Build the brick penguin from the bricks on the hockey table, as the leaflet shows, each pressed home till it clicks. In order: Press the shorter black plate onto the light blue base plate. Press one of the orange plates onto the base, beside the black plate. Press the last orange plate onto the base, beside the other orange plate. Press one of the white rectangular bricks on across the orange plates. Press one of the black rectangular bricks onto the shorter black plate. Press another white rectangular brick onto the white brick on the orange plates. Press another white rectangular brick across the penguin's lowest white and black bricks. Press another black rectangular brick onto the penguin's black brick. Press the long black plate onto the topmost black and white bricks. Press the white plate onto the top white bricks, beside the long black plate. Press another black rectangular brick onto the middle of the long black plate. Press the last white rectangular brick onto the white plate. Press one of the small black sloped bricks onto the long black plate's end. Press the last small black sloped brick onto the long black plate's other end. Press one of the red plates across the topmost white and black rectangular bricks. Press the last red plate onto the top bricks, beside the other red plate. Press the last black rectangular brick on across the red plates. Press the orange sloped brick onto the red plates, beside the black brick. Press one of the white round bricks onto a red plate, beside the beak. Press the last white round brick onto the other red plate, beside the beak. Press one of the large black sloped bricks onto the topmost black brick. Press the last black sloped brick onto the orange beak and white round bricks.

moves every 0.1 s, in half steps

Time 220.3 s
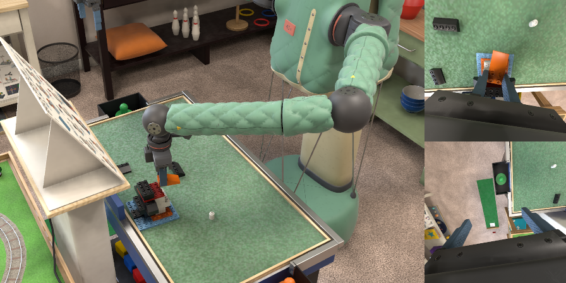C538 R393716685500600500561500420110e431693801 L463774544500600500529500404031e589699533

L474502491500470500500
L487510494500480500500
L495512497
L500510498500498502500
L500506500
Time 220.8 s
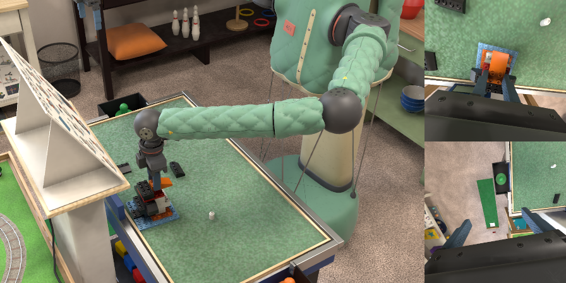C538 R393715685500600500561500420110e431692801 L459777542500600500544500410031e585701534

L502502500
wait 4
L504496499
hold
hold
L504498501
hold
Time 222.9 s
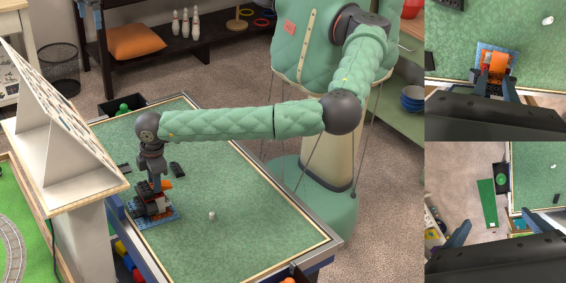C538 R393715685500600500561500420110e431692801 L459779542499600500544500410031e585703534

hold
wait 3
L504508501
L504500501500500500510e485502505
L504498501
hold
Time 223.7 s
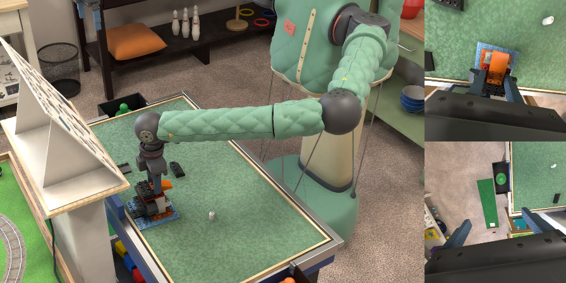C538 R392716684500600500560500420110e431692801 L459779542500600500544500410041e585702534

hold
hold
L502488500
L502480500
L503466506500504500500
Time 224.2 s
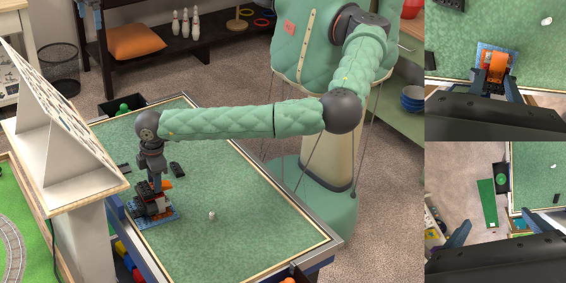C538 R393715685500600500560500420110e432692801 L459778542499600500544500410041e585701534

L503454514500508500489
L502452524500516500500
L503460536500524500500e481488508
L503480550500528500500e477496508
L504498564500528500500e475506509
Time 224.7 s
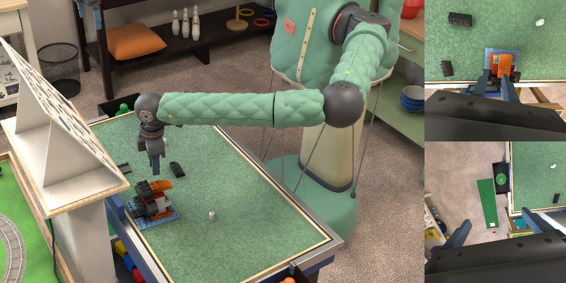C538 R393715685500600500561500420110e432691801 L459767551499600500527500404030e585696535

L504516575500528500500e471516509
L501522583500528500500e466512512
L503528593502528500500
L505528593502528500500
L506528597500530500500
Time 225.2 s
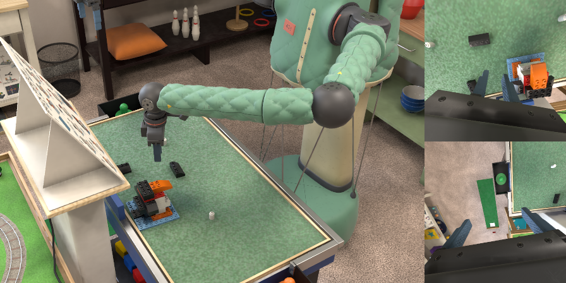C538 R393715685500600500561500420110e431692801 L459774574500600500501500400030e579699537

L505528591500528500500e455518519
L503528593500528500500e451516521
L503526593500528500500e453522521
L503526593502528500500e449526524
L503528591502528500500e448524526
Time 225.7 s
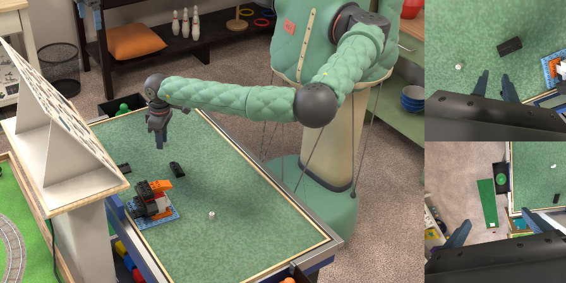C538 R393716685500600500561500420110e431692801 L459782597500600500476499403030e569702541

L504528585500528500500e452522525
L505528580500528500500e450526528
L503526569500528502500e454524527
L502524557500528502500
L504520542502526500500
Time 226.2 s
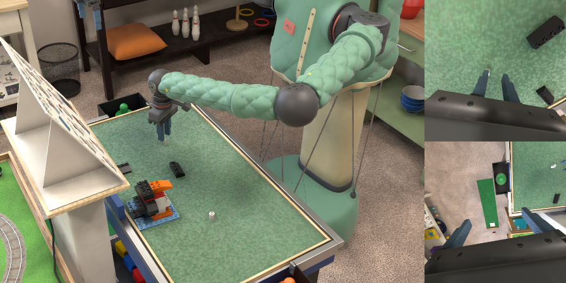C538 R393716685500600500561500420110e431692801 L459791620500600500449499414030e559705547

L504516530502524500500
L503512516500516500500
L503506506
L502502502500502500500
hold
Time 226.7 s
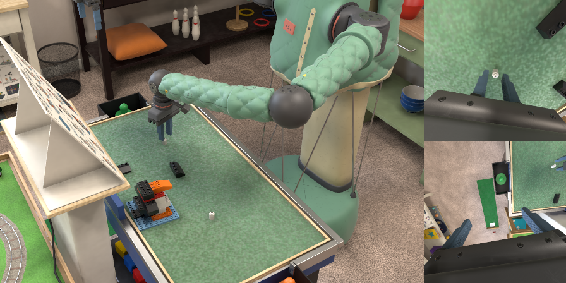C538 R393715685500600500561500420110e431692801 L460794624500600500439500421030e556708549

hold
hold
L504508499
L504520499
L504524499
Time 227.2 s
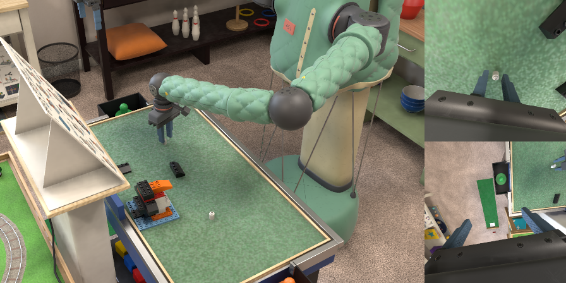C538 R393715685500600500561500420110e431692801 L460797624500600500439500421030e556709549

L502520500
L502508500
L502500500
L502496500500500502471
hold
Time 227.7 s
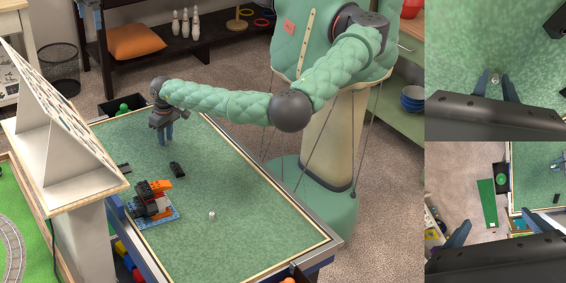C538 R393715685500600500561500420110e431692801 L460800624500600500439500421030e556711549

L502498500500500500500
hold
hold
hold
L503488493e494498503
L503478485500504500500e500492500
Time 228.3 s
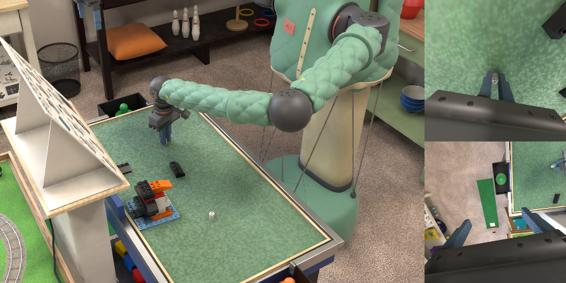C538 R393716685500600500561500420110e431692801 L460799624500600500439500421014e556710548

L505468475500508500500e509490494
L505464462500510500500e518486488
L506460446500510500500
L506458432500510500500
L507458419500512500500
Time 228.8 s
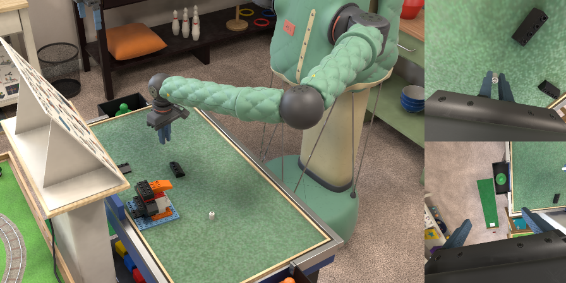C538 R393715684500600500561500420110e431692801 L460790611500600500432500427014e564705544

L510460409500512500500
L507460405500512500500e537490481
L506458401498512500500e536484483
L508458401498510500500e532486486
L510460401500510500500e534494486
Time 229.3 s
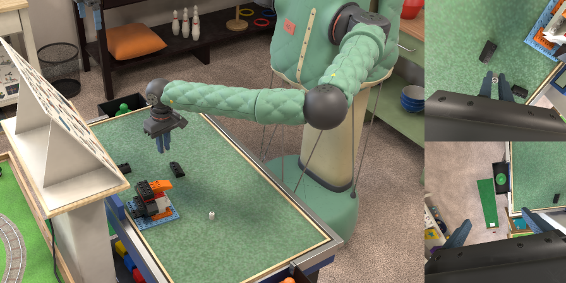C538 R393715685500600500561500420110e431692801 L462780588500600500425500434014e578700537

L508458399500512500500e528494489
L510458401500512500500e523494492
L510458399498512500500e521498492
L508462401498512500500e519502492
L508472409500510500500e509502496
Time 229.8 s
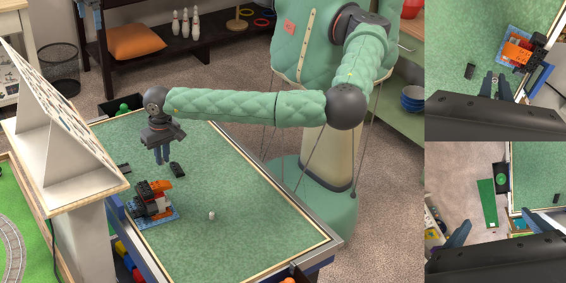C538 R393715684500600500561500420110e431691801 L464768557500600500417500444014e588697534

L509486415500510500500e504506499
L507502428500512500500e500512500
L505512438498512500500
L506522454498510500500
L506530468500510502500
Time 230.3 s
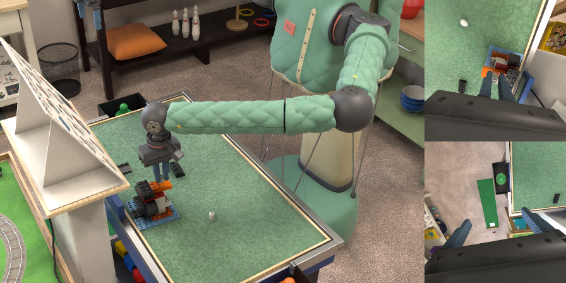C538 R393716685500600500561500420110e432692801 L465770539501600500412500453014e591699532

L503530485
L501526496498502500500
L500520500
L502512502
hold
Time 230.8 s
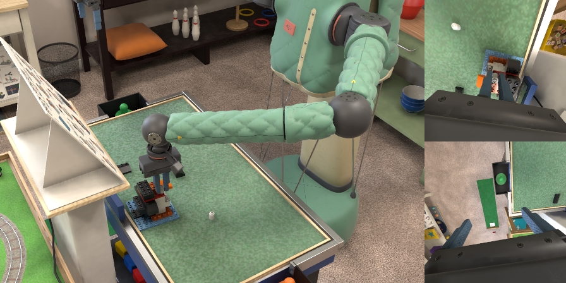C538 R393716685500600500561500420110e432692801 L465777537500600500410500456014e591703532

L504500499
L502498500
hold
hold
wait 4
L502496498504502501500
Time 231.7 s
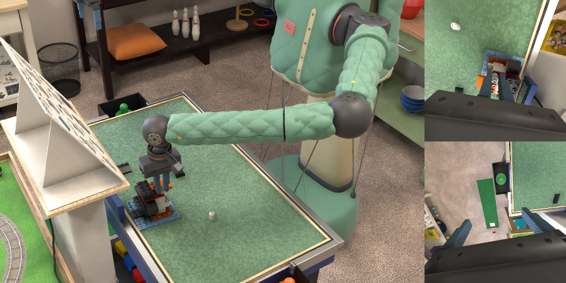C538 R393715685500600500561500420110e432692801 L465777537500600500410500456014e591703532

L500496498507502503500
hold
L502496500
L502498500
L502502500
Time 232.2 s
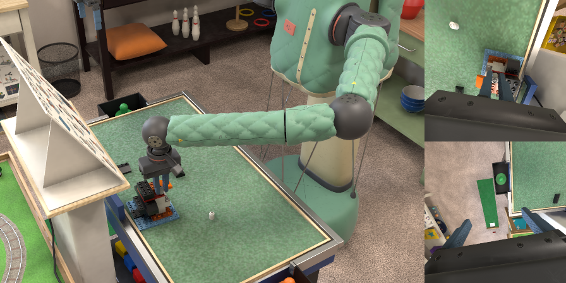C538 R393715685500600500561500420110e432692801 L464778536499600502410500456014e591704532

L502508502
L504512501
L504516499
L504518499
Le481510506
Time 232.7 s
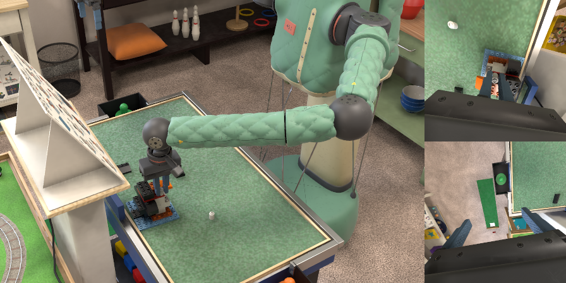C538 R393715685500600500561500420110e431692801 L464779537498600502410500456014e591705532

hold
hold
L504518499
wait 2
L504508499
L504502499500500500510
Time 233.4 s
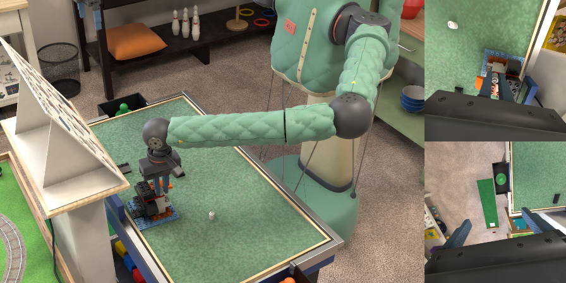C538 R393716685500600500561500420110e431692801 L464779537499600502410500456014e591704532

L504500501500500500508
hold
hold
L504490501
L504486499498500500500
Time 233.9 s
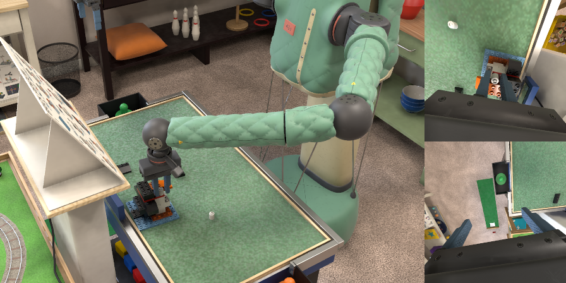C538 R393715684500600500560500420110e432692801 L465779537499600502410500456022e591704532

L504480497496500499500
L508468499
L512458500498500498507
L524460500
L536470499500504500500
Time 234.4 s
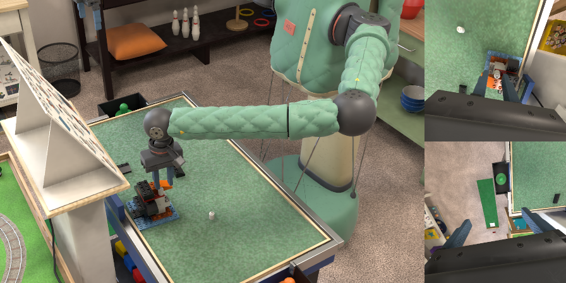C538 R393716685500600500561500420110e432692801 L466772536500600500410500456029e594700531

L548494497e529498493
L558516497500502500500
L569536499500502500500
L579548498
L581556497502504500500
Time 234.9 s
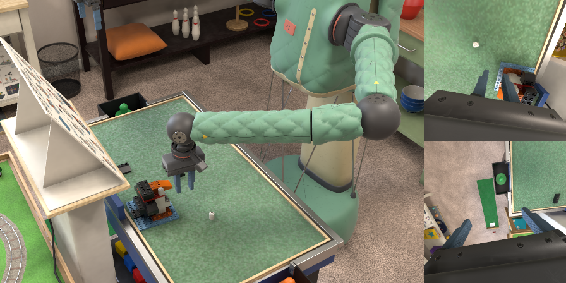C538 R393715685500600500561500420110e431692801 L484777536500600499409500459029e610702528

L573556499e545528492
L565554498500502500500e540520495
L553546498500502500500
L539536501
L529530501500502500500
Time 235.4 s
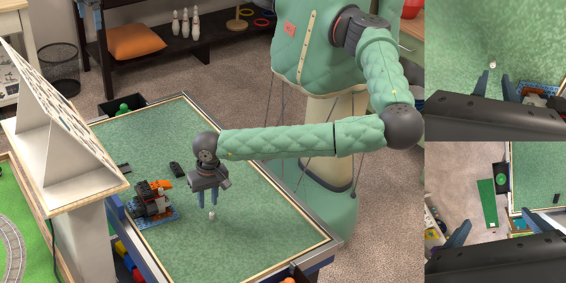C538 R393715684500600500561500420110e431693801 L499790536500600500408500461029e623707526

L516520501500502500500
L510512498
L504504499
hold
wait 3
L500498502
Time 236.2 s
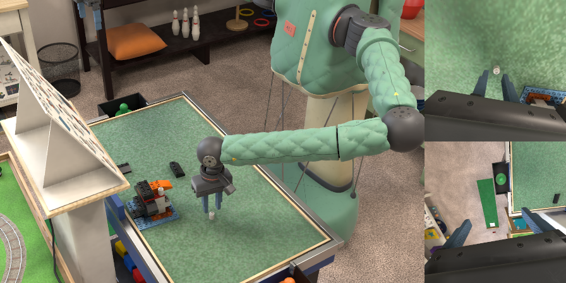C538 R393715684500600500561500420110e431693801 L501794535500600500408500462029e625709526

hold
hold
hold
L502508500
L500520500
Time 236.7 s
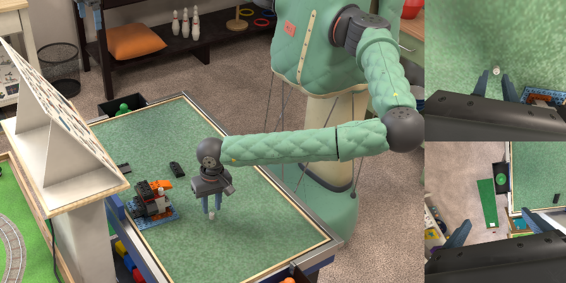C538 R393715684500600500561500420110e431693801 L501795536500600500408500462029e624709526

L500524500
L500520500
hold
L502500502
L502498502500500500471
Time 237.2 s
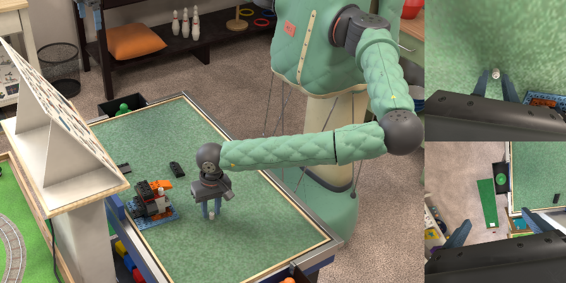C538 R393715684500600500561500420110e431693801 L501800536500600500408500462029e623711526

hold
hold
hold
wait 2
L498486502
L491472504
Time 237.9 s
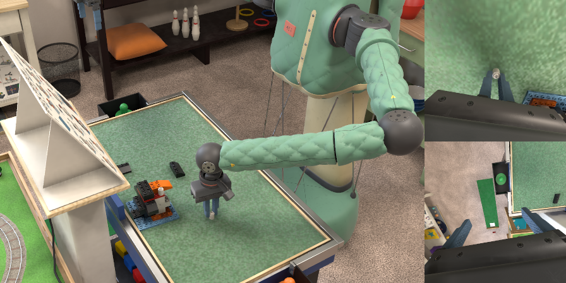C538 R393715684500600500561500420110e431693801 L500799536500600500408500462014e623711526

L481452508
L472438511500498500500e462478503
Re495502487 L458428516e448472504
L447428520500498500500e441472509
L439438523
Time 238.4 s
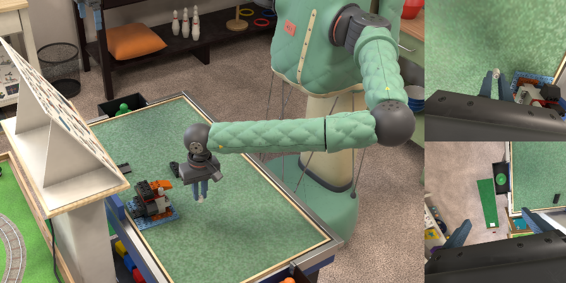C538 R393716685500600500560500420110e431693801 L491784539500600500408500461014e615705527

L427436526500498500500
L426444528500496500500
L424450530
L430462527e415490522
L433474525498498502500e417492524
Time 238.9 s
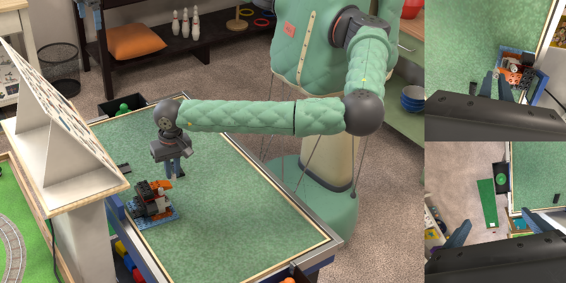C538 R393715685500600500561500420110e431693801 L470770546501600500409501459014e596699531

L445490520e431502521
L456506516500498500500e439516520
L466516512500496500500e448516518
L479526508
L491528504
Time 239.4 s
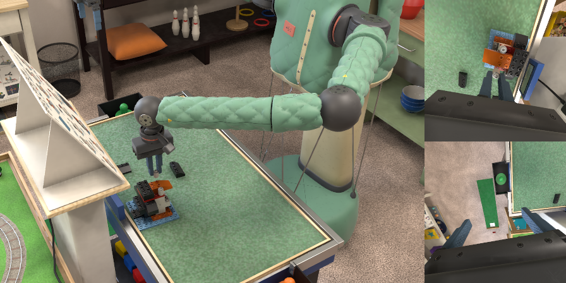C538 R393716684500600500561500420110e431693801 L458773551500600500410500456014e584700535

L500526498
L504522497
L502512500
hold
hold
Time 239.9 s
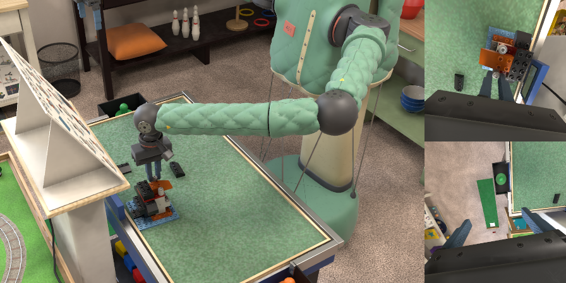C538 R393715685500600500561500420110e431693801 L458778551500600500410500456014e583703535

hold
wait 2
L504498499
L506498497
hold
hold
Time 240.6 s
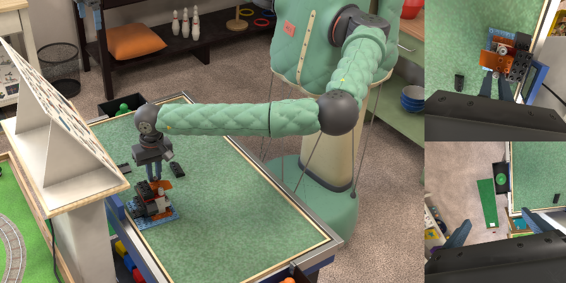C538 R393715685500600500561500420110e431693801 L458778550500600500410500456014e583703535

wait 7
L502496500
hold
L502498500
L502502500
L502508500
L502512502
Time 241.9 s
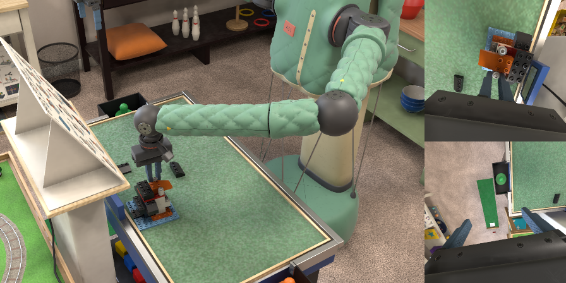C538 R393715685500600500561500420110e431693801 L458779550500600500410500456014e583703535

L502516502
L502518500
L502520500
hold
hold
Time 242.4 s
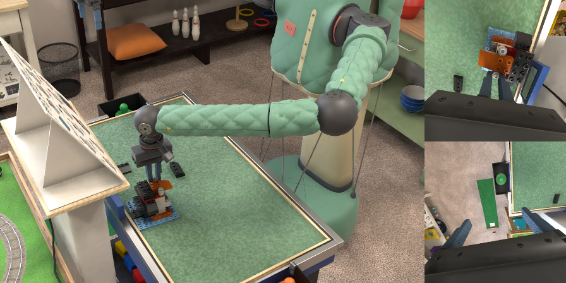C538 R393715685500600500561500420110e431693800 L458779550500600499410500456014e582704535

hold
hold
L504510499e491506504
L504502499502500502510e491500504
L504500499500500502508e489504504
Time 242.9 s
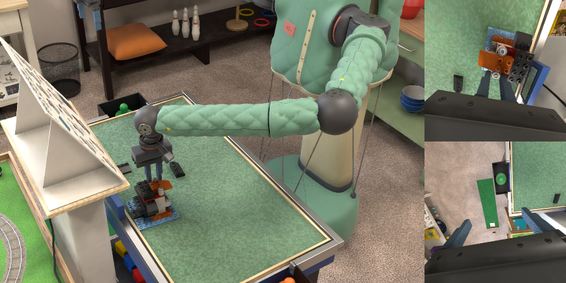C538 R392716684500600500561500420110e431693800 L458780550500600500410500456024e583703535

L504498501500500500500e489508504
Le487506505
hold
L502490502500496500500
L500480502500490500500
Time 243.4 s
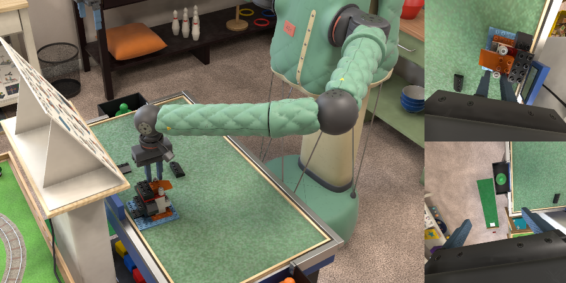C538 R393715685500600500560500420110e431693801 L458778550500600500411500454022e583702535

L497466505500478502500
L497454507500468502540
L496450509500464500540
L492456512500464500540
L490472512500462500540e470488514
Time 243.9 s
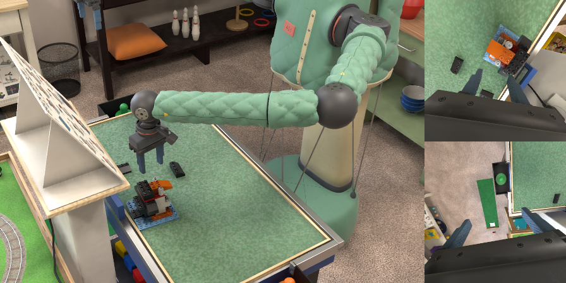C538 R393715685500600500561500420110e431693801 L456767553500600500429500429065e582698536

L488488514500462500523
L487498517500462500500
L489508516500464500500
L489510516500464500500
L489508516500462500500
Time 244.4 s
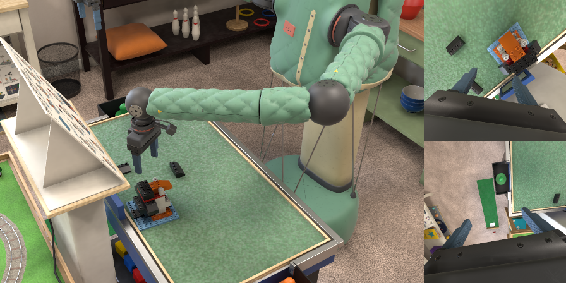C538 R393715684500600500561500420110e431693801 L452769557500600500459500409078e577697538

L489506516500464502500e466506514
L489508516500464502500
L489508516500462500500
L486508515500462500500
L486508515500464500500
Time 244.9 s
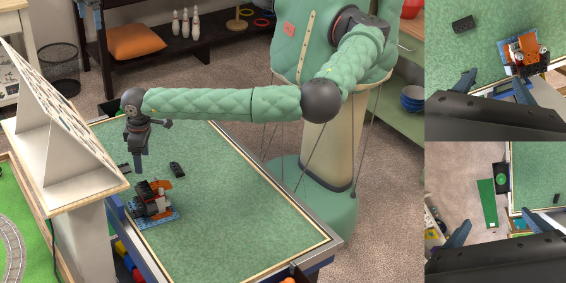C538 R393715685500600500561500420110e431693801 L448772561500600500493500400078e572697540

L489508516500464502500
L489508516500464502500e472510513
L489506516500464500500e466508516
L489506518500462500500e466510516
L489510516500462500500e470514516
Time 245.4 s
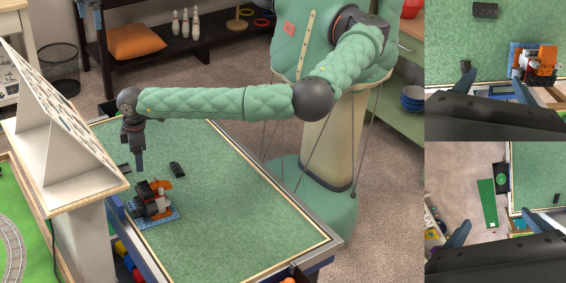C538 R393716685500600500561500420110e431693801 L444775566500600500529500404078e568697543

L488510514500462500500e470514516
L488508514500464500500e470514516
L487508517500464502500e465510519
L487508517500464502500
L489506516500462500500
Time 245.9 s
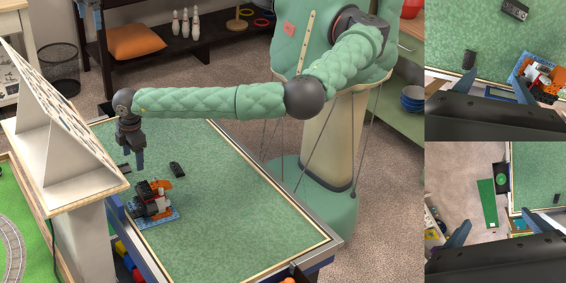C538 R393716685500600500561500420110e431693801 L439778570500600500560500420078e563698545

L489506516500462500500
L489510516500464500500
L489508516500464500500
L489508516500464500500e467510520
L489508516500462502500e467506520
